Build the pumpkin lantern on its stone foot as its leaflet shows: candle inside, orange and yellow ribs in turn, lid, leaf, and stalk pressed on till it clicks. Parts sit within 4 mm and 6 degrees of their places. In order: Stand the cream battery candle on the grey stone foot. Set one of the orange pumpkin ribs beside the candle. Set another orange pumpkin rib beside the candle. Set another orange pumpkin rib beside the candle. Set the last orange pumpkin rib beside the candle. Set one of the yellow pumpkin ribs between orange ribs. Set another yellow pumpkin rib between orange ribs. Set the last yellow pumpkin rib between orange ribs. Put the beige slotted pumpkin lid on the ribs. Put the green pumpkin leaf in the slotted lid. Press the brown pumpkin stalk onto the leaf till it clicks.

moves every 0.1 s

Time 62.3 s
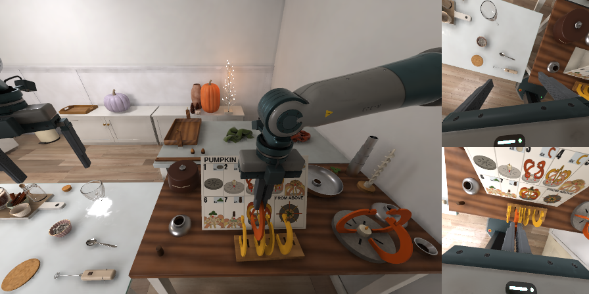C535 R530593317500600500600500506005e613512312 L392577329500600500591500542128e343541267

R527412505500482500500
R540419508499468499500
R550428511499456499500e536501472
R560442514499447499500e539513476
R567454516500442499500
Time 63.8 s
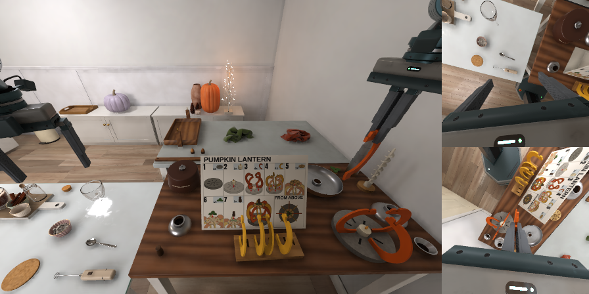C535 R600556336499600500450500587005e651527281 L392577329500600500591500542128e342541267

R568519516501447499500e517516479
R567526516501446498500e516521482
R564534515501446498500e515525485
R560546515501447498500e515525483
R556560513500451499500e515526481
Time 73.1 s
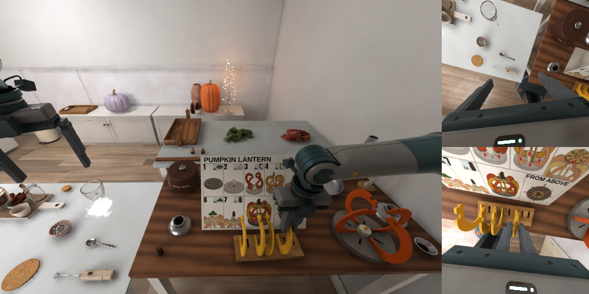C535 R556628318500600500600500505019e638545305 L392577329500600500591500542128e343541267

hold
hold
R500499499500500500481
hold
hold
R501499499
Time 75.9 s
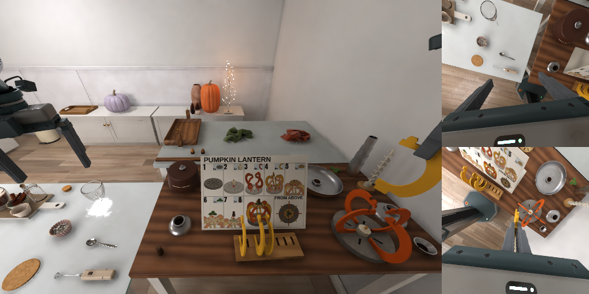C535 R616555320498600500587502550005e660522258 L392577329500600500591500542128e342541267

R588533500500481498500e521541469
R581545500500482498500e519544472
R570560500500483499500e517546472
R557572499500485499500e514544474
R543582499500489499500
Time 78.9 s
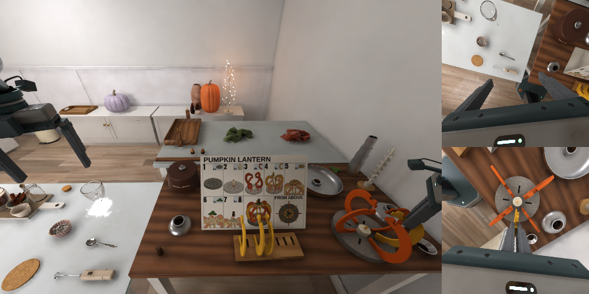C535 R650624320500600500570500572005e670556237 L392577329500600500591500542128e342541267

R500503499
R500502499
R500503499
R499504499
R500506499
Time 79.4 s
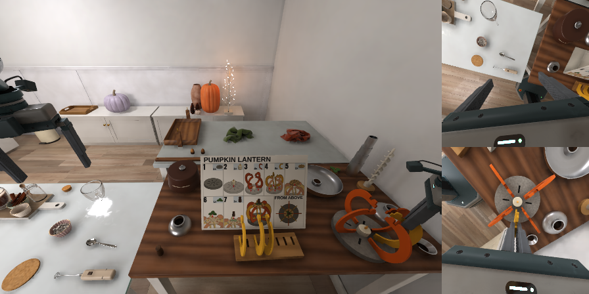C535 R650625320500600500570500572005e670557237 L392577329500600500591500542128e342541267

R500506499
R500506499
R500506499
hold
hold
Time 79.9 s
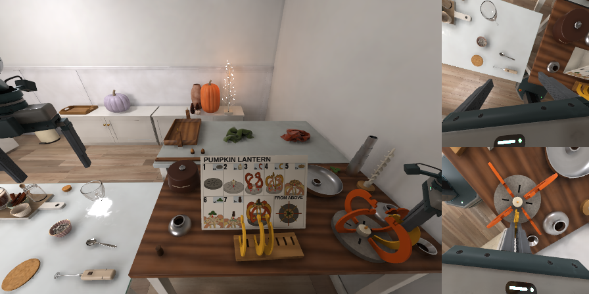C535 R650628320500600500570500572005e670557237 L392577329500600500591500542128e342541267

hold
R500500499500500500523
hold
hold
hold
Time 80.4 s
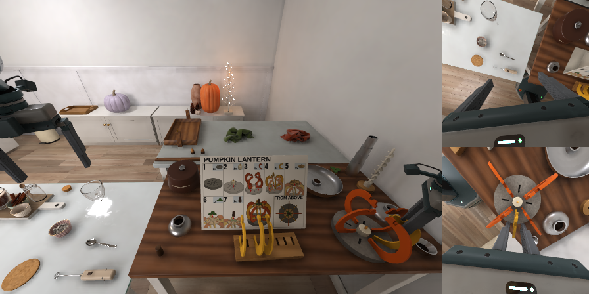C535 R650628320500600500570500572028e670557237 L392577329500600500591500542128e342541267

R499496498
R499490499
R498479499
R495463499
R488452499
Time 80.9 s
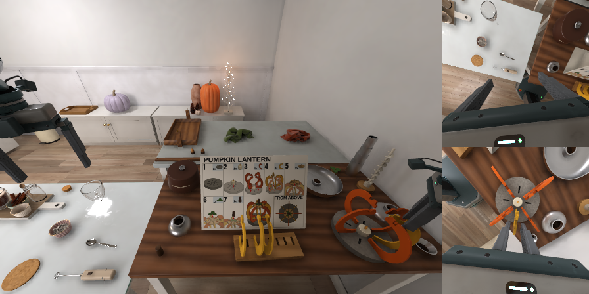C535 R649621320500600500570500572028e670556237 L392577329500600500591500542128e342541267

R476447499500501500500
R463451499500504500491e497481516
R449459498499508500500e496477522
R436468498499512500500e494473528
R424479497499516500500
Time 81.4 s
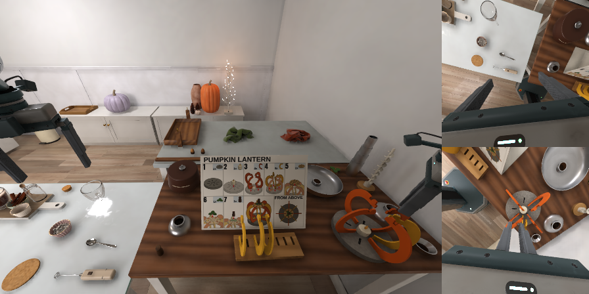C535 R632604320500600500576500565019e669550243 L392577329500600500591500542128e342541267

R416487497500519500500
R411494497500520501500
R409497497500521501500e480467555
R408499497500521502500e474464560
R408500497500522501500e466460566
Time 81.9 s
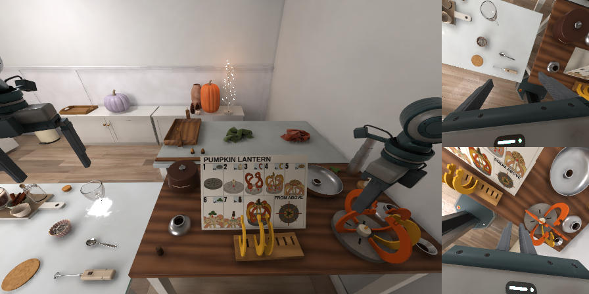C535 R597601319501600500591499542019e663537262 L392577329499600500591500542128e342541267

R408500497500522501500e460459568
R408501496500522501500e451460571
R408503497500521502500e442463572
R410508497500520502500e436468570
R415515497500516502500e434477567
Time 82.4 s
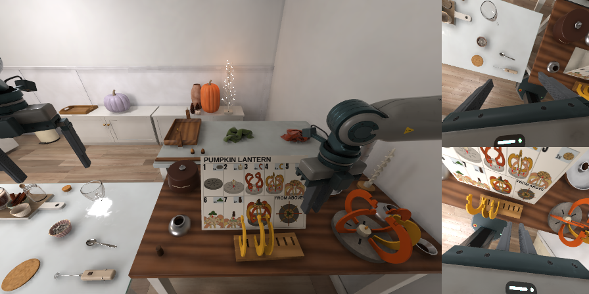C535 R562603318502600500599498514019e643521290 L392577329500600500591500542128e343541267

R426523497500512502500e437489560
R441531497500507502500e447502551
R459535498e461511539
R476532498
R489524499
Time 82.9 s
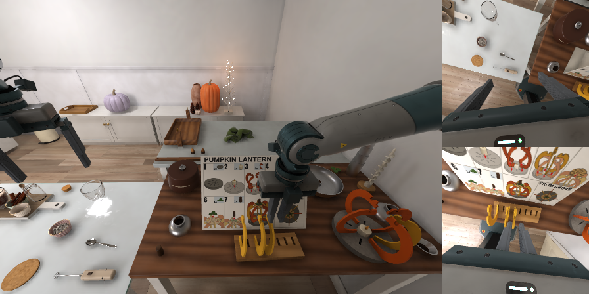C535 R543614317501600499600499505019e623519309 L392577329500600500591500542128e343540267

hold
R499506498
hold
hold
hold
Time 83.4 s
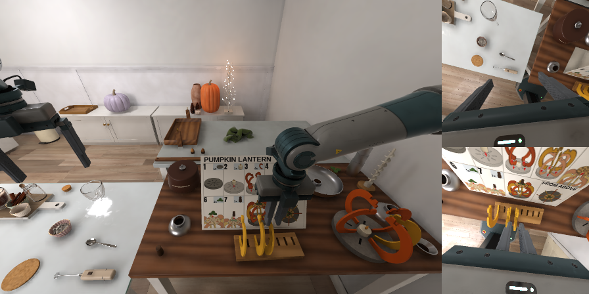C535 R541617317500600500600500505019e622521311 L392577329500600500591500542128e343541267

hold
hold
R502499499
R503500499
hold
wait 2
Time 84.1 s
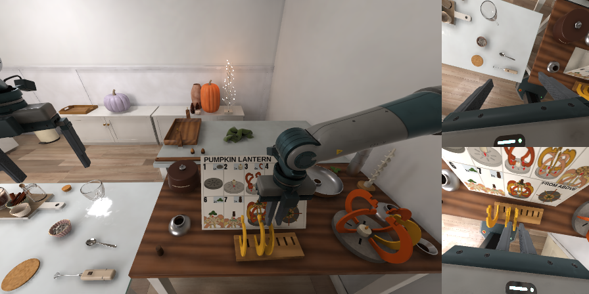C535 R542617317500600500600500505019e622522311 L392577329500600500591500542128e343541267

hold
R501505499
R501512499
R501522499500501500500
R501527499
R500527499
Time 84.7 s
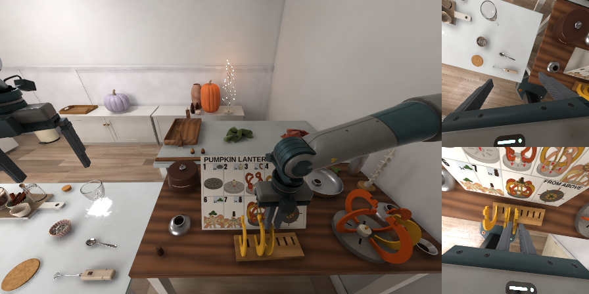C535 R542623317500600500600500505019e622525313 L392577329500600500591500542128e343541267

R500522499
R500513499
hold
hold
R501500499
R501500499500500500481
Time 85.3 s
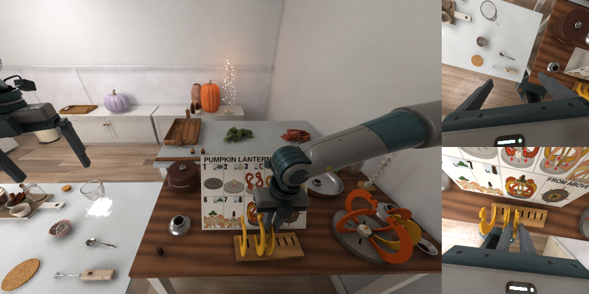C535 R542628317500600500600500504019e621529315 L392577329500600500591500542128e343541267

hold
hold
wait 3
R501494499
R502487498e500490496
R503475498e504483491
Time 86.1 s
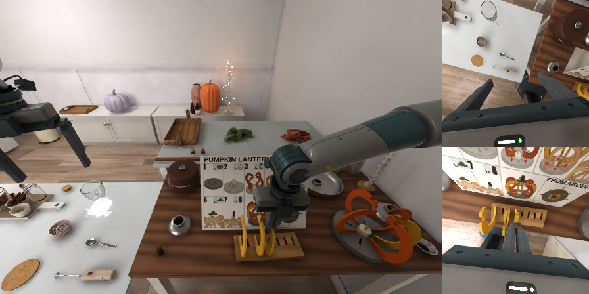C535 R542627317500600499600500504005e621529314 L392577329500600500591500542128e343541267

R506464496e510475484
R514452494500503500500e518471474
R523443490500506500500e527468463
R535441486500511500500
R546444481500514500500
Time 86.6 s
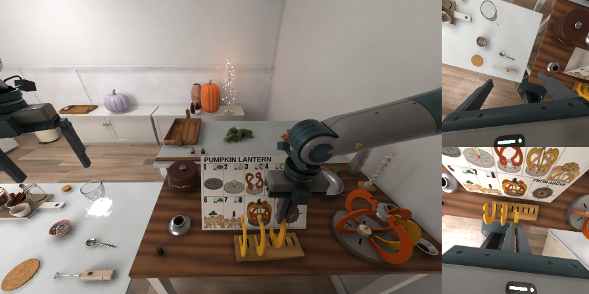C535 R548609315500600500600500499005e629517303 L392577328500600500591500542128e343541267

R558452477500518500500
R567460474499520500500e558502427
R575469475499522499500e559515423
R579478479499522499500e555525422
R581488487499522499500
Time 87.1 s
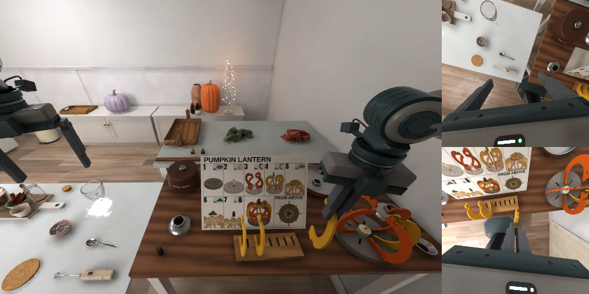C535 R573593307499600500596501473005e652519274 L392577329500600500591500542128e343541267

R582497496499521499500
R582507506499522499500
R582515514499522498500
R580525521500522498500
R577534525500522498500e513534471
